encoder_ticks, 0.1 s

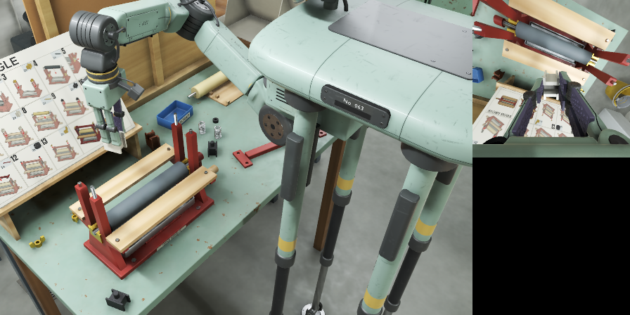R joints 7 113 -65 106 -60 105 -92, 471 329 282, 2 1 -100, -36 93 0, 26. Torso joints 619. Base. Camera -256 751 928, 48 -56 -67, -76 -66 0
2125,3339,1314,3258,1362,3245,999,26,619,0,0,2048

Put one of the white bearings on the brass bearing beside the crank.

2173,3364,1381,3287,1434,3275,1085,0,618,0,0,2048
